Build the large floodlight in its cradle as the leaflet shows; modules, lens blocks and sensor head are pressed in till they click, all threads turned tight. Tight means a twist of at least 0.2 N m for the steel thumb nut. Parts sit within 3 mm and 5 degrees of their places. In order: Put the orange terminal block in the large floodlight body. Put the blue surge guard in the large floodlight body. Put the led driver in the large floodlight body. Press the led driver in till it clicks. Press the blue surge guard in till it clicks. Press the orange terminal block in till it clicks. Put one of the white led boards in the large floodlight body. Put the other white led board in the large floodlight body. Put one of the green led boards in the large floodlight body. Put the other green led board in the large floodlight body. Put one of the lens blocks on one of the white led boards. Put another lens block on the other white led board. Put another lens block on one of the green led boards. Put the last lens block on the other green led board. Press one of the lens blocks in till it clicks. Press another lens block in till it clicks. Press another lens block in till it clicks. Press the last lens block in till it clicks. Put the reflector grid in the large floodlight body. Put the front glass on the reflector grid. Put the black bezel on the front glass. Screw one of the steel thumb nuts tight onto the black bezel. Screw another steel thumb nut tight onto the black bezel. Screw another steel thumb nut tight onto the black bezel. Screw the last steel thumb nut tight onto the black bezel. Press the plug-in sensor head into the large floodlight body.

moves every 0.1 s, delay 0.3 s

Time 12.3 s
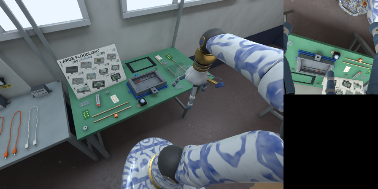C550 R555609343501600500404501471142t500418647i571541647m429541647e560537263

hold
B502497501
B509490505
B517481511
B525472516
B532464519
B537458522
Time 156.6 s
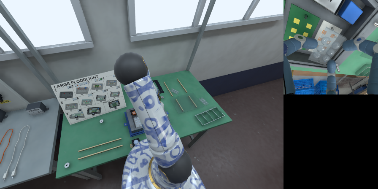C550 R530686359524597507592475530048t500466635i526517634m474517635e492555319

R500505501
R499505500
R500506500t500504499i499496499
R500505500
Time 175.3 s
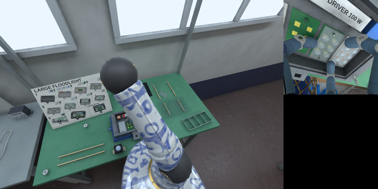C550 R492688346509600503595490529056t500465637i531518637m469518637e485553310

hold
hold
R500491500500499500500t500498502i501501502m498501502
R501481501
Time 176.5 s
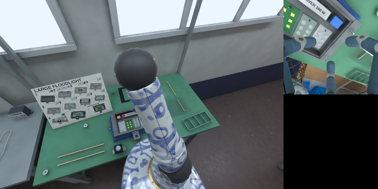C550 R503669361507600502590493543060t500463639i533519639m467519639e496544305

R539512547500486501500
R539511547500486501500
R538511548500486502500
R538512547500487502500
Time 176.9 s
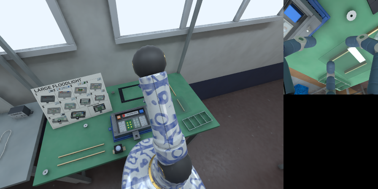C550 R520674382504600501579496561060t500463639i533519639m467519639e505552323

R536513545500488501500e524536530
R532514541500490501500
R526517533501493501500
R520519525501495500500
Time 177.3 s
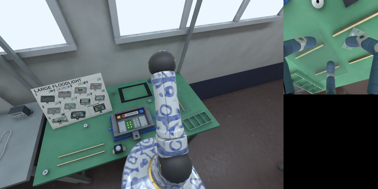C550 R537679402501600500566499575060t500463639i533519639m467519639e517565338

R510518515501497500500
R503516507501498500500
R500509502
hold
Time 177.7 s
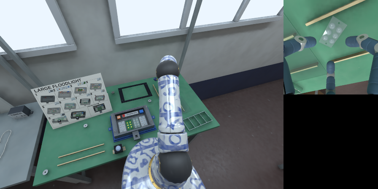C550 R547687416500600499558501582060t500463639i533519639m467519639e526581348

hold
R500500500
R500501500
R500507500
R500513500
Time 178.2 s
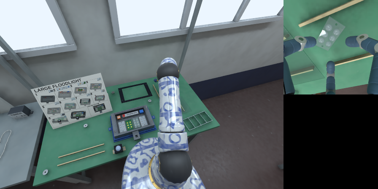C550 R548690417500600500557500582060t500463639i533519639m467519639e528585350

R500518500499501501500
R500520501498501502500
R500517500498501502500
R499511500
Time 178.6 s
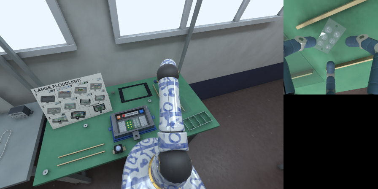C550 R548694417500600500557500582060t500463639i533519639m467519639e528587351

R499505500
R500502500
hold
hold
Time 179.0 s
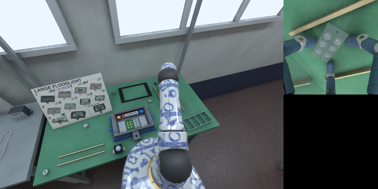C550 R548700417498600498558503581060t500463639i533519639m467519639e530593353

R500503499t500503497i498499499m502499499
R500504499t500504499i496498499m505498499
Rt500506498i492496498m508496498
Ri494497499
Rt500503499m505497499
hold
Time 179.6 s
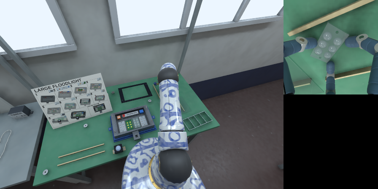C550 R548701417498600498558503581056t500465637i532518638m468518638e530594353

Ri497497499
R500504499t500503498i496497498m503497498
R500505499
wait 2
R499496499
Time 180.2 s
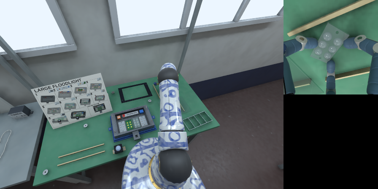C550 R548701417498600498558503581051t500466637i529517637m471517637e530594353

R499487499499499500500
R500475499500495500500t500504498i497498498m503498498
R498466498500490500500
R491458491500484500500i499499499
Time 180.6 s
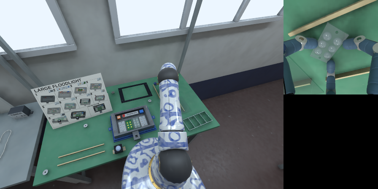C550 R548700417498600498558503581048t500467636i527516636m473516636e530593352

R483455483500478500500t500503498i499498499
R474463473500472500500t500505497i496497496m504497496
R466475464499467500500t500499498i498498498m503498498
R469488468499472499500t500501499m502499499
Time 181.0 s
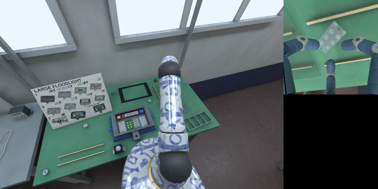C550 R545684414498600498541502591043t500470634i525515635m475515634e528582349

R484496483499485500500t500502500i499500500
Rt500506499i496498498m503498499
Rt500501500i499500500m500500501
Rt500500501i501500500
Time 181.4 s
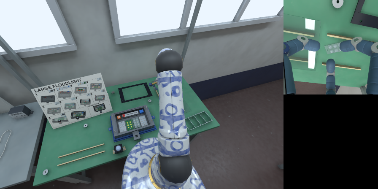C550 R533675402500600498501502600038t500471632i523513632m478513632e524564339

R500500500500500500500t500498501i503502501m498501501
R504503503500502500500t500494501i507504502m493504501
R509508507500505500500t500491505i511506507m490506506
R514513511501514500500t500490506i509505507m491505506
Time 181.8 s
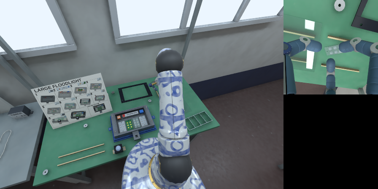C550 R533675401499600498500502600035t500474632i522513632m478513633e523564338

R517517513501524499500
R518517515501531499500
R518517515501534499500t500499501
R517516513502532500500
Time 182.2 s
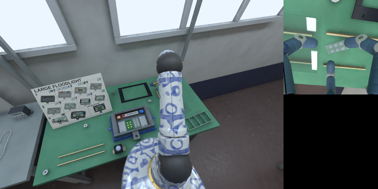C550 R537679405499600498516502599057t500464638i532518639m469518638e525567341

R516515512502527500500
R514513511501520499500
R512511509501513499500
R507507506501507500500
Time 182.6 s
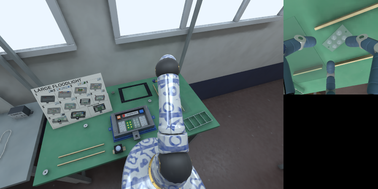C550 R545687411499600499560501580059t500462639i533519639m468519639e525577346

hold
hold
hold
R500506501
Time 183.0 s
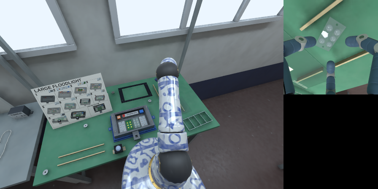C550 R549691414500600500573500568059t500462639i533519639m468519639e527584349

R500513501499500501500
R501517501
R501518501499500502500
R500515501
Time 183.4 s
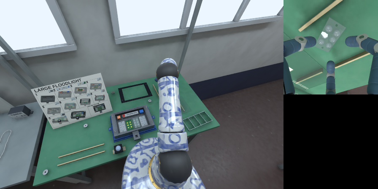C550 R549693415500600500573500568059t500462639i533519639m468519639e527585350

R500510501
R501505501
R502502502
R503501503
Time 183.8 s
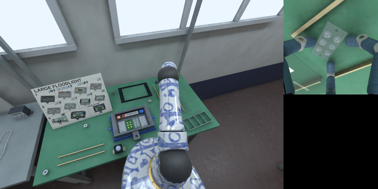C550 R549699415498600498573503568059t500462639i533519639m468519639e529591352

R504501503499500500500
R504501503m499501501
R503501502
Ri501502501m499502501
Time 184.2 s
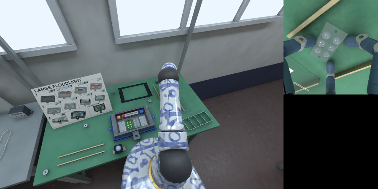C550 R550700416498600498573503568059t500462639i532518639m468518639e530593352

hold
Ri501503501
hold
Rm499503501
Rm498503501
Rt500502498i498500497m501500497
R501503500t500503499i498499500m502499500
R500504500t500505498i495497498m505497498
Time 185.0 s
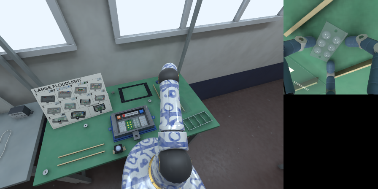C550 R551700417498600498573503568059t500462639i532518639m468518639e531594353

R500503500t500506498i494496498m507496498
Rt500504499i495497499m506497499
Rt500503499i496498499m504497499
Rt500503498i497498499
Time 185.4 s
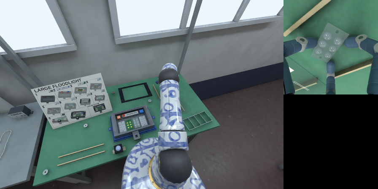C550 R551701417498600498573503568054t500465638i530517638m469518638e531595353

hold
R499503500t500504498i497498498m503497498
R499504499
hold
Rt500505498i497497498m504497498
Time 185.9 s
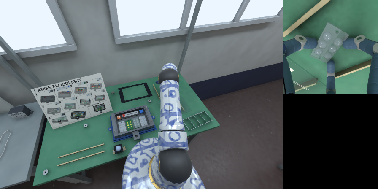C550 R551701417498600498573503568051t500465637i528517636m472517636e531595353

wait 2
R500495500
R500486500500499500500
R499473499500494500500m502497499
R497463496500488500500
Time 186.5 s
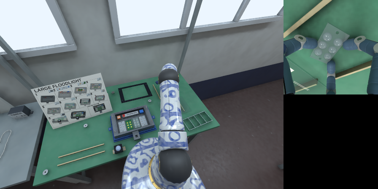C550 R551701417498600497573503568050t500466636i527517635m473517635e531595353

R490456489501480500500t500504498
R481455480501473500500
R470464470500468500500
R462478463499465499500
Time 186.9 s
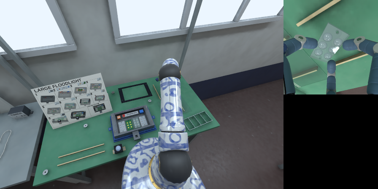C550 R550689416498600498563503577049t500466636i526517635m474517635e530587350

R460489460499462499500
R461496461499462500500
R462500462499462500500
R463501463499462499500
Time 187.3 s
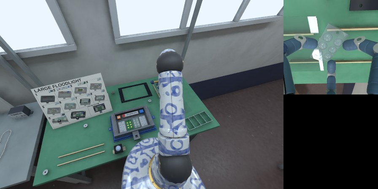C550 R536675402499600499519501598049t500466635i526517635m474517635e525566340

R463500464500462499500
R464499465499463500500
R464500464499462500500
R464500464499462499500
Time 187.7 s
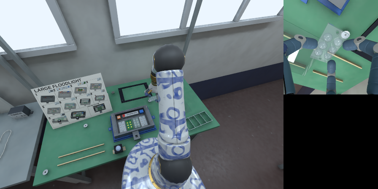C550 R520675386501600499462501592049t500466635i526517635m474517635e520555330

R462500463499462499500
R461500463499463499500
R460500461498463499500
R458501459498464499500
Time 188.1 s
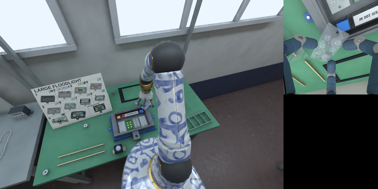C550 R504675370502600500417501556049t500466635i526517635m474517635e517548322

R459505460499467500500
R463511464499472500500
R472518473499479499500
R482523482499485499500
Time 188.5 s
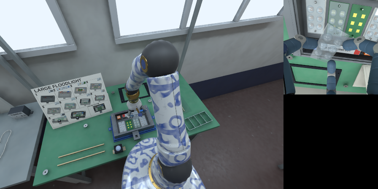C550 R487675352503600501400503503049t500466635i526517635m474517635e511545316

R491522491499490500500
R497518497500495501500
R500510500500498501500
hold
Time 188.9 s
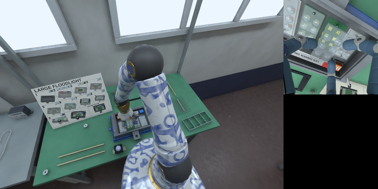C550 R476684342504600500404504473049t500466635i526517635m474517635e502548316

hold
R500499500
hold
R500501500500500501500
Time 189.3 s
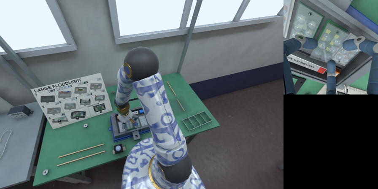C550 R476687341504600500405504470049t500466635i526517635m474517635e499551318

R501503501499500503500
R501505501499500503500
R501505501
R500505500500500501500
R500505500
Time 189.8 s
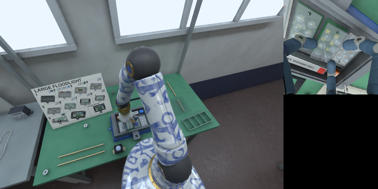C550 R476688341501600500404501470049t500466635i526517635m474517635e501551320

R501504500
hold
R500500500
hold
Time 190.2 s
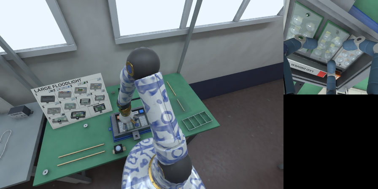C550 R476690341500600499404499470049t500466635i526517635m474517635e501553321

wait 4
Ri499497499
Rt500503499i500498500m500498500
Rt500501501i502499501m498499501
R500499500t500500501i504500501m496500501
R500498500i504501501m496501501
R500496500t500500499i504501501m496501501
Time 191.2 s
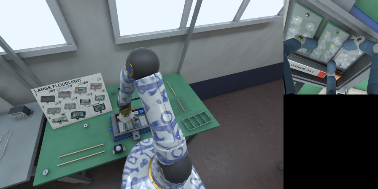C550 R476691342500600499404500470049t500466635i526517635m474517635e500553322

R500494500
R500489499t500499500
R500483499t500499501i500499500m500499500
R500473500
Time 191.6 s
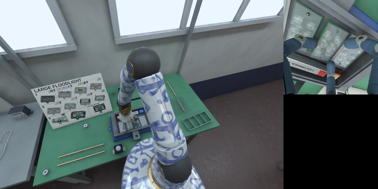C550 R476689342500600499404500470054t500466635i530518636m470518636e501552321

R501464500t500500501i499500500
R500472500
R500488500
hold
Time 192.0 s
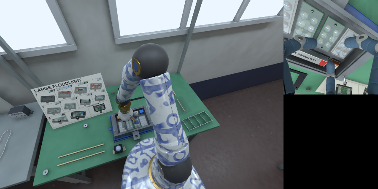C550 R476680341500600500404500470055t500465636i531517637m469517637e505547317

hold
hold
Rt500502501i500500501m501500501
Rt500515505i501501508m499501508
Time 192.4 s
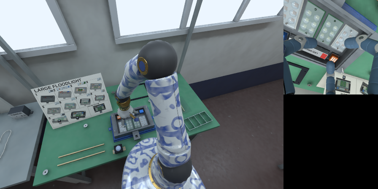C550 R476675341500600500405500470055t500465637i530518637m469517637e509543312

Rt500533507i494499515m505497515
Rt500549501i484495516m514492516
Rt500556487i482494511m516490511
Rt500537487m513492504
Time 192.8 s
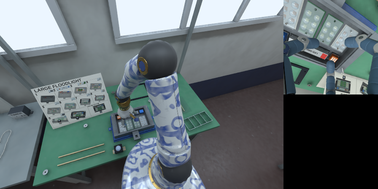C550 R476675342500600500405500470052t500473640i532519641m468518641e509544313

Rt500518490i492496500
Rt500503498
Rt500493505i496496494m507496494
Rt500484510i495494480m505497480
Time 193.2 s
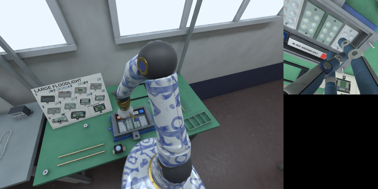C550 R476675342500600500404500470033t500529634i517515656m481510656e509544313

Rt500477511i501496462m501500462
Rt500477509i504499461m494504461
Rt500481508i506504475m494505475
Rt500487506i501504487m499504487
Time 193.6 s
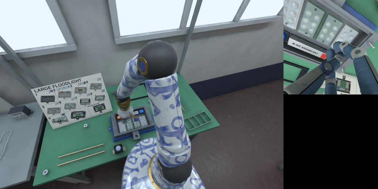C550 R476675342500600500405500470011t500521640i508507643m492504643e509544313

Rt500494502i504503497m498502494
Ri503501497
R499500500499503500500i501501496
R496500499498508500500
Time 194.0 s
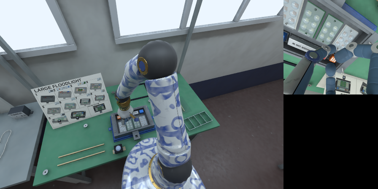C550 R476675342500600500404500470009t500504646i515509612m485509612e509544313

R494500498497515501500
R492500498496522501500
R491500499494527500500
R491501498492531499500
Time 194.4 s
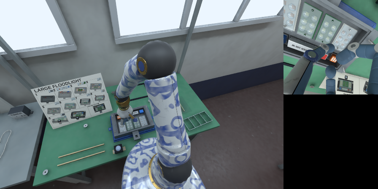C550 R475675341500600498402499479009t500500647i516510608m484509608e509544313

R492503498492534498500
R493504499492535497500
R494505499492535497500
R494506499492535496500
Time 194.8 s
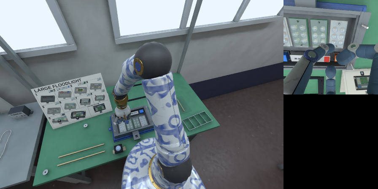C550 R471675340498599489402500522009t500500647i516510608m484509608e507546315

R496506499491534495500
R497507500491534494500
R497508500491534493500
R498508500490533492500
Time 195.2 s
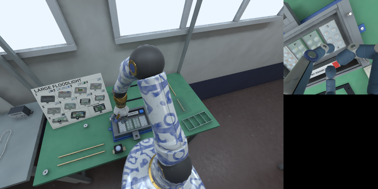C550 R468677339496597478427512568009t500500647i516510608m484509608e503549318

R499508501491532491500
R499509501492530491500
R499509500492525492500
R500508500493521493500
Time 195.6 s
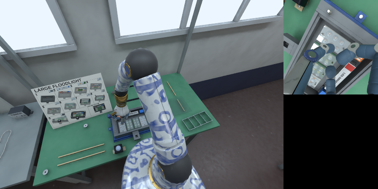C550 R467681339493594467472530591009t500500647i516510608m484509608e499554322

R500507500495517494500
R501505500497512496500
R500504500498507497500
R500502500499503498500
